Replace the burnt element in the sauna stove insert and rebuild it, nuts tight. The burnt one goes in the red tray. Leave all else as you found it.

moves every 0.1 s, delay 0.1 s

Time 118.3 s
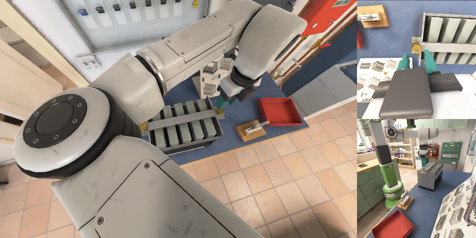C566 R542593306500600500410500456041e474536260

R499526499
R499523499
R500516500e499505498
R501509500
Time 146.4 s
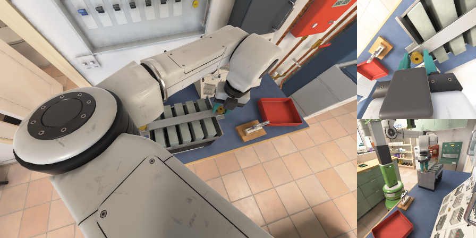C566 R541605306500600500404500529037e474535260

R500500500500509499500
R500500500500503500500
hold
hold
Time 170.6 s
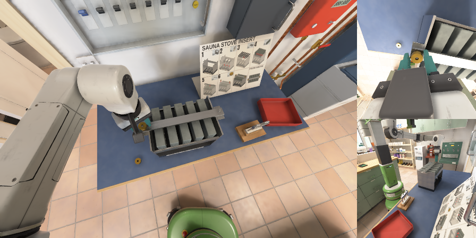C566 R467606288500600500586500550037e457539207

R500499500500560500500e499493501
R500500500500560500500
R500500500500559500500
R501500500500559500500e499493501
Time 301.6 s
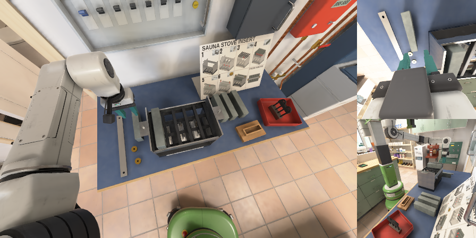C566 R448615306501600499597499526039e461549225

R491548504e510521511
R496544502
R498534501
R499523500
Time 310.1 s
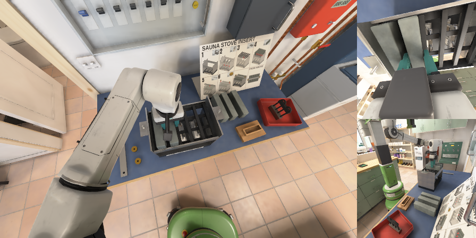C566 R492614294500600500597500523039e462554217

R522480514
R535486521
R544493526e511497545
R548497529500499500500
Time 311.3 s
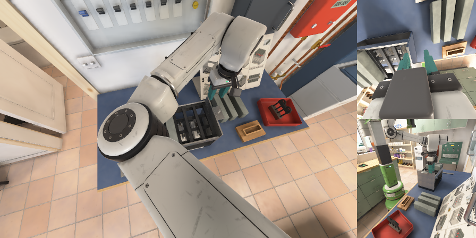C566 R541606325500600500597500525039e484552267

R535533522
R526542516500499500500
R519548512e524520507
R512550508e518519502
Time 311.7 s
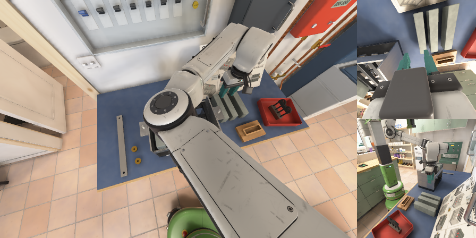C566 R557619334500600499597501526039e499558277

R506547504
R503537501501499500500
R500525501
R500512500
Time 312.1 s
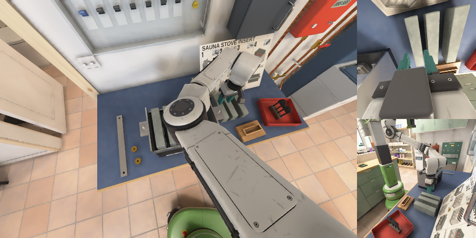C566 R560639337500600499596501527039e506566277

R500504500
R500500500
hold
hold
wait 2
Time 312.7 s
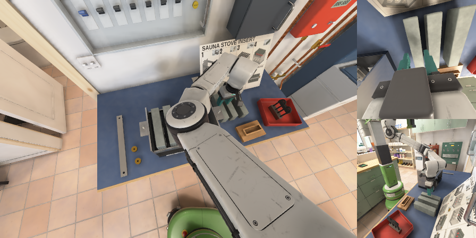C566 R560642337500600500596500527039e507567277

R500510500
R500520500
R500523499
R500520500
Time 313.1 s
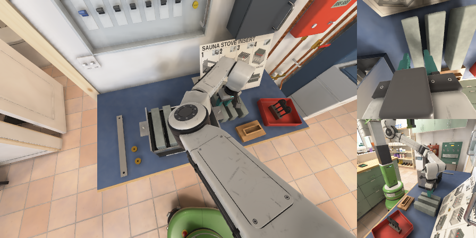C566 R561648337500600500596500527039e508569276

R499514500e503503499
R500508500
R500503500
hold
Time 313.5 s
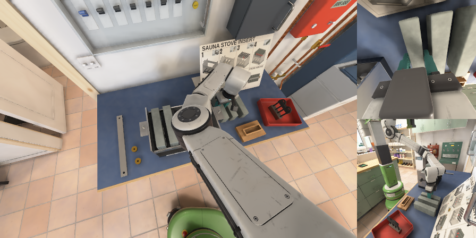C566 R560653337500600500596500527039e510572276

hold
R500499500500500500483
hold
hold
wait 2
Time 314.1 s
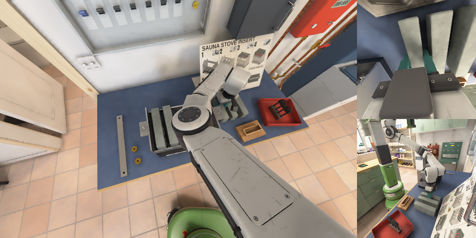C566 R560653337500600500596500527034e510572276

R500500500500500500500
hold
hold
R500489500
R500477499
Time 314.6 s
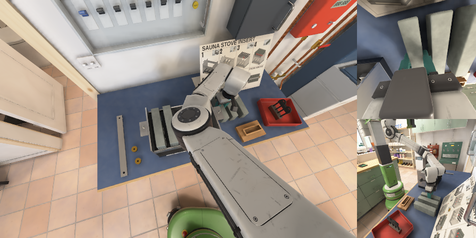C566 R560653337500600500596500527034e510572275

R500463500
R500454500e487481504
R499447501e486476506
R499443499e487475506
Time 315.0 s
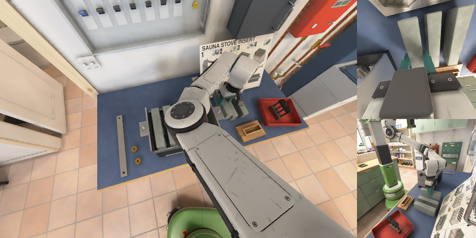C566 R560638336500600500596500527034e506567276

R497443498500501500500e487475505
R496443497e487474504
R493443495e486474502
R489444492e483474499
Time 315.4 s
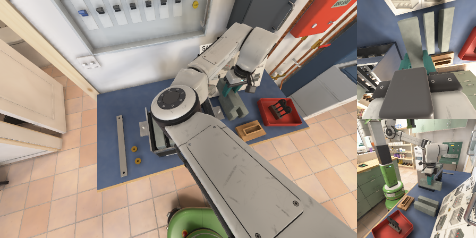C566 R559615335500600500597500526034e500557278

R483447488e479476494
R477452484500501500500e476478489
R470461479e470482481
R463471475e465482474
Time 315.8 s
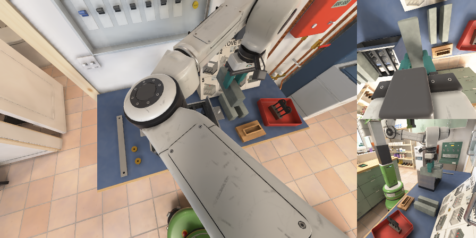C566 R551595330500600500597500525034e492547276

R458483472e462480468
R456491470e463488462
R455497468499501500500e466498457
R455498468e470502455
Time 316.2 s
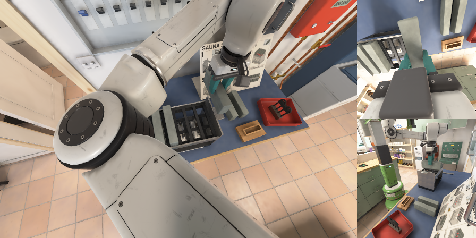C566 R533589317500600500597500525034e477541262

R455500469e473501454
R456503470e476503452
R457508470e479505450
R461515472500501500500e485507454
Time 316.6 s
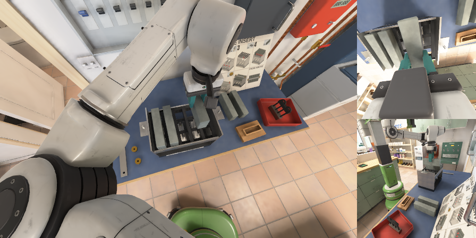C566 R514591304500600500597500524034e465542242

R473526481e493513467
R487533491e499517481
R496529497e502515492
R499518499e502510497
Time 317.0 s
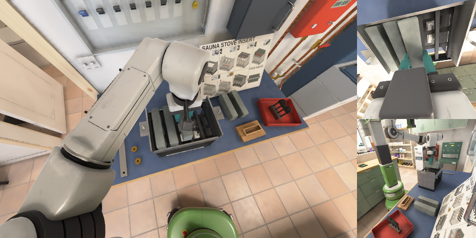C566 R504604297500600500597500523034e461548227

R500507500e501504500
hold
hold
hold
R500498500
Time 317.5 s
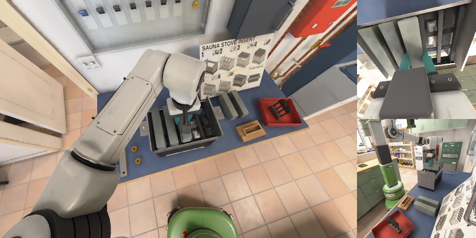C566 R504608297500600500597500523034e462551226

R500500500
R500502499
R500503499
R500503499
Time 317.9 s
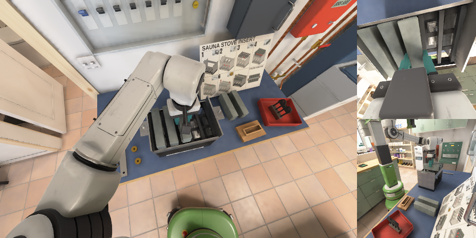C566 R504609297500600500597500523034e462552226

R500502500
R500502500
R501502500
R501504500
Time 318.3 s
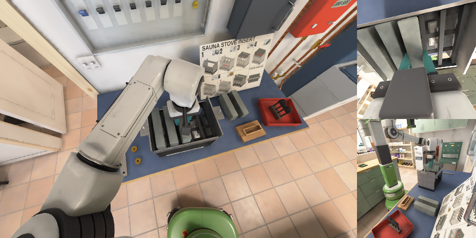C566 R504611297500600500597500523034e463553226

R501506500
R500497500
hold
hold
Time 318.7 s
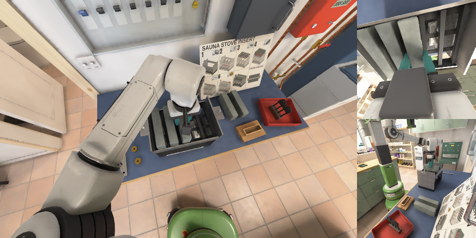C566 R504611297500600500597500523034e463553226

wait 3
R501498499
R501500499
R500503499
R500505499
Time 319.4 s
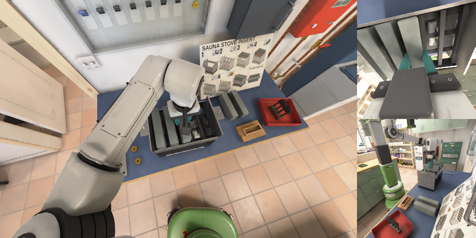C566 R504611297500600500597500523034e463553226

R500497500500500500500
hold
hold
hold
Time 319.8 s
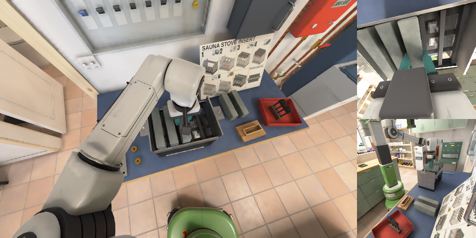C566 R504611297499600500597501523034e463553226

hold
hold
R501495499
R502494500500500499500
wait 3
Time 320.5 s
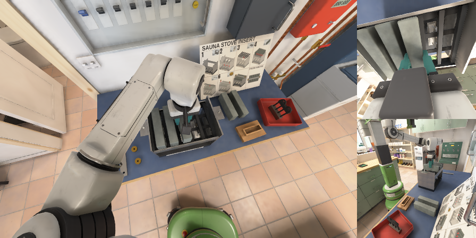C566 R504611297500600500597500523034e463553226

R500498499
R500500499
R500502500
R500503500
R500503500
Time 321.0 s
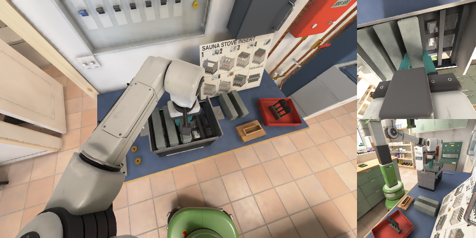C566 R504612297500600500597500523034e463554226

R500502499
R500502499
R500502500
R500502500
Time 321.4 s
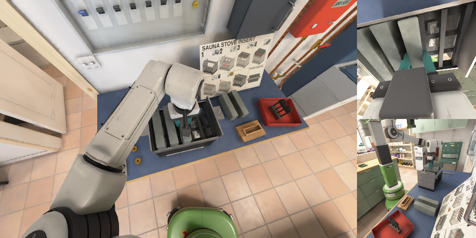C566 R504615297500600500597500523034e463555225

hold
hold
R500497500
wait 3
R500500500500500500510
R500500500500500500505
hold
hold
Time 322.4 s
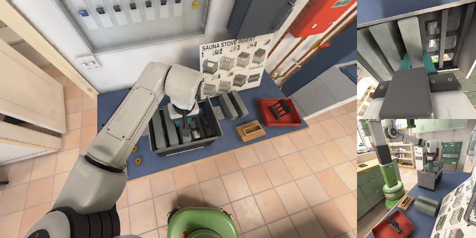C566 R504615297501600500597499523034e464556225

hold
hold
R500498499
R500491499
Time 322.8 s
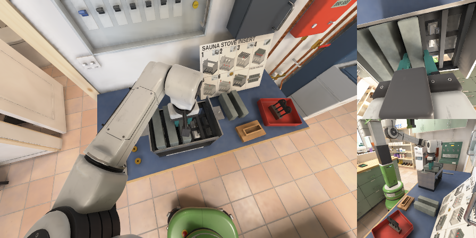C566 R504615297500600500597500523039e464556226

R502482500
R510478506
R521479513
R534485521
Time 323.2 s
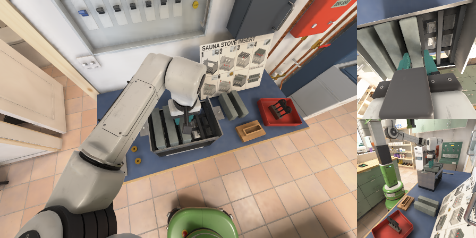C566 R506609298500600500597500523039e463553228

R543492526500499500500e516497546
R547496528e521498549
R547498528e525500547
R547499528e528500545
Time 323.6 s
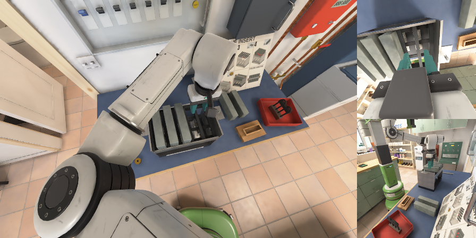C566 R522605309500600500597500524039e470552246

R547500529501499500500
R546502529
R546504528
R546509528
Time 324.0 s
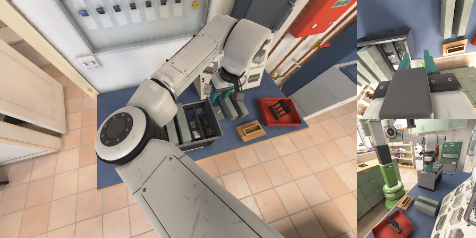C566 R543605321500600500597500525039e483552265

R544515527500499500500e538503531
R541524525e538505526
R536531523e537510520
R530539518e532516512
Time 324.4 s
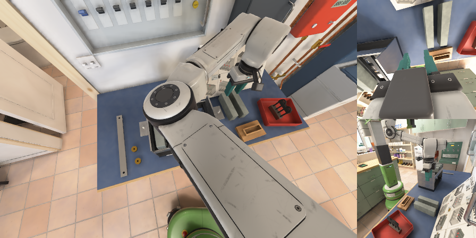C566 R561612333500600499597501526039e500554279

R523546514501499500500e528519506
R514547510e522520501
R508545506e516518498
R503536503501500499500
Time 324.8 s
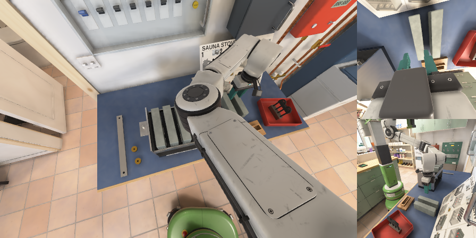C566 R572630339499600499596501527039e513561283

R501524501
R500512501
R500504500
hold
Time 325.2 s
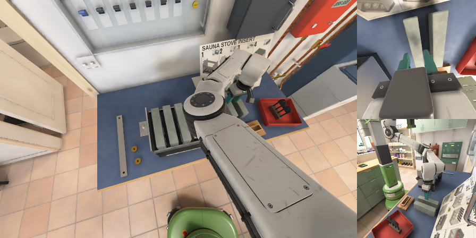C566 R573642340500600500596500527039e517566282

hold
hold
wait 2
R500510500
R500520500
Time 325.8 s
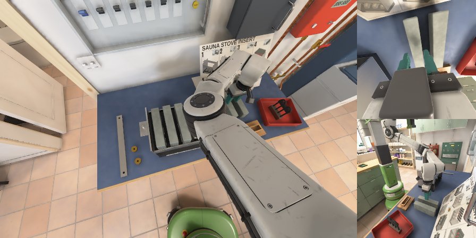C566 R573642340500600500596500527039e517566282

R500523500
R500520500
R500514499
R500508499
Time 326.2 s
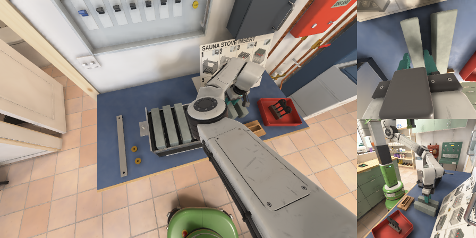C566 R573651340500600500596500527039e520570281

R500504500
hold
hold
R500499500500500500483
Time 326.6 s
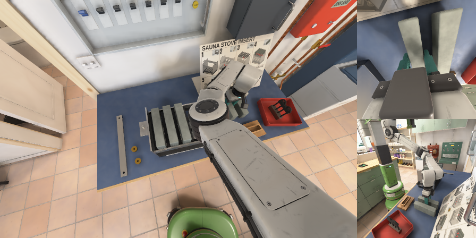C566 R573653340500600500596500527039e520571281

hold
hold
hold
hold
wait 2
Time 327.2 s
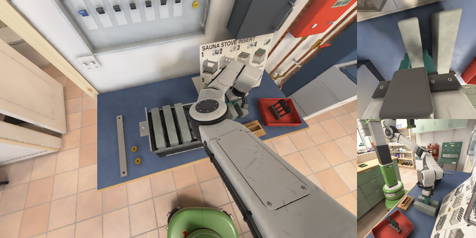C566 R573653340500600500596500527034e521571281

hold
R499488499
R499475499e491488504
R501460501e488481506
R501449500e487479507
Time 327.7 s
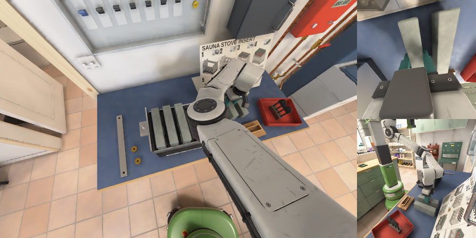C566 R573649340500600500596500527034e519569281

R499442499e485477506
R497439499e485474506
R495440497500501500500e485473505
R492440494e483474503
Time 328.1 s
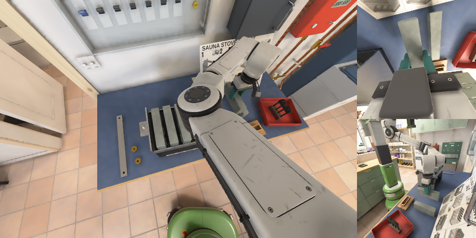C566 R572627340500600500596500527034e512560284

R487442490e479475499
R481445486e475476495
R474450481500501500500e470479489
R468457477e466483483
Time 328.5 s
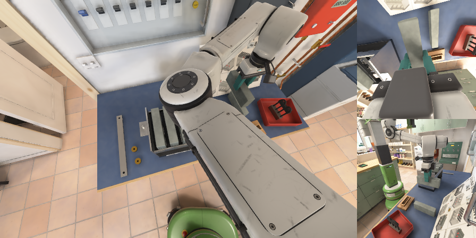C566 R567604336500600500597500526034e504550283

R461467473e461486476
R456477470e456480470
R454487467500501500500e456484464
R453493467e460492460
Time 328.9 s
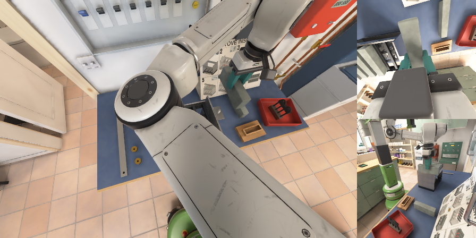C566 R551590324500600500597500525034e487543273

R452498467e463501455
R452501467499500500500e467503453
R454506467e471505451
R457513469500501500500e476509450
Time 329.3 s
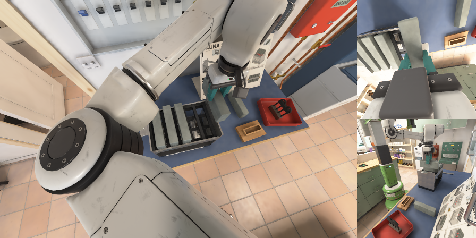C566 R531590310500600500597500524034e471542254

R468525478e485515460
R482534487e495518475
R493531495499500500500e501517489
R498521498e502511496
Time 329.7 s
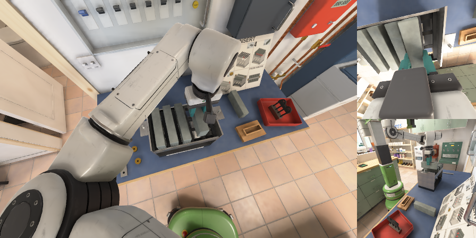C566 R517601300500600501597500523034e465549237

R500509500e501504499
Re500500500
hold
hold
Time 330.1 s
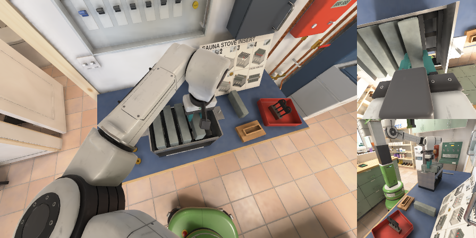C566 R516608300500600500597500523034e465552236

hold
R500499499
R500502499
R501503500
R501502500
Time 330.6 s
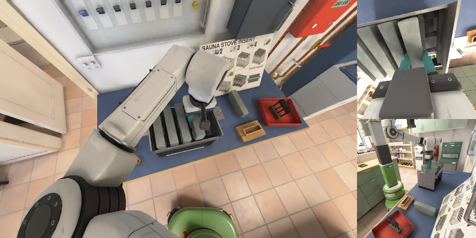C566 R516609300500600500597500523034e465553235

R500502500
R500503500
R500503500
R500502499
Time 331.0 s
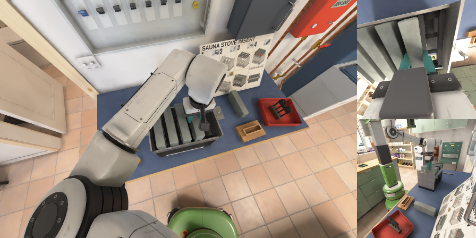C566 R516612300500600500597500523034e466554235

R500502499
R500502500
R500502500
R500502500
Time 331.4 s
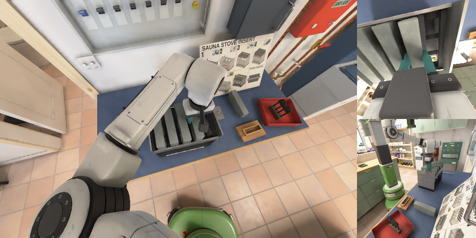C566 R516614300500600500597500523034e466555235

R500502499e500499500
R500500499e499498500
Re499499500
hold
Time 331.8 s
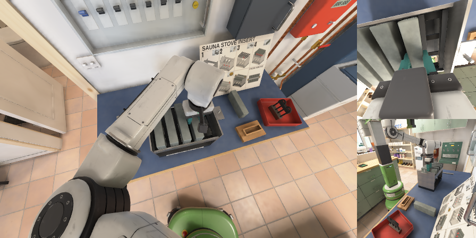C566 R516615300500600500597500523034e466556235

hold
R500497500500500500500
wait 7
R500500500500500500510
R500500500500500500505
hold
hold
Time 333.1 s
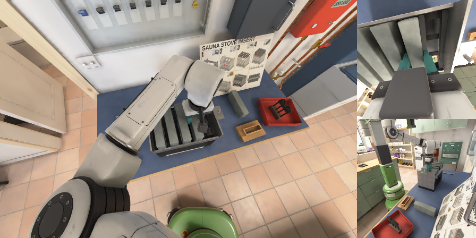C566 R516615300500600500597500523042e466556235

hold
hold
R500499499
R500492499
R501483500
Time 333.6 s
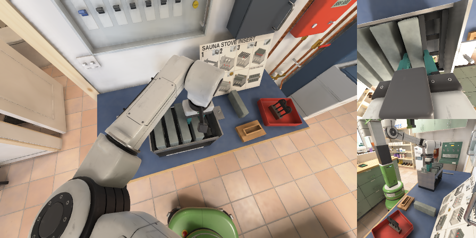C566 R516615300500600500597500523039e466556235

R503473501
R506465503
R517469510
R532478519e513487538
